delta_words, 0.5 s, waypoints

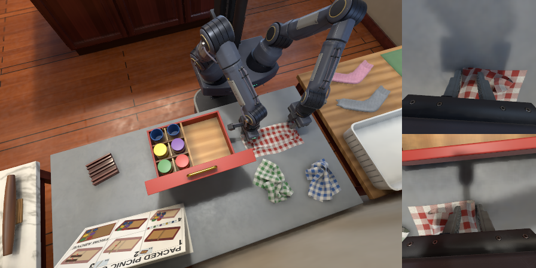R 197 917 364, 0 100 0, -30 0 95, 30. L 432 917 427, 1 100 0, 30 -1 -95, 30. Base. Camera 1730, -2 93 38, 100 2 0

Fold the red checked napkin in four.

R down 2 tipaway 0 close 5 L down 1 ccw 1 close 5 B500500501
